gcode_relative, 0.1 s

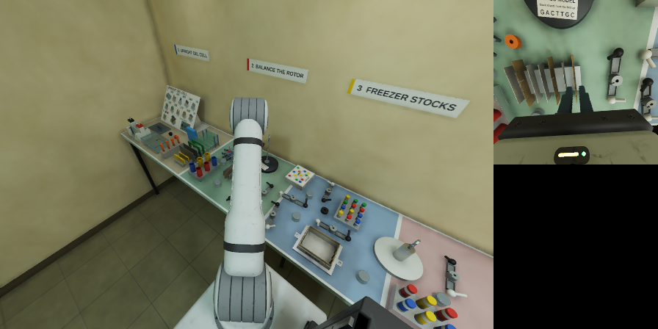R 428 -476 877, 0 0 -100, -100 -2 0, 12. Base. Camera -23 86 1580, 48 -57 -67, -76 -64 0

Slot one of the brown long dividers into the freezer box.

G91 G1 X0.1 Y0.1 Z-6.3
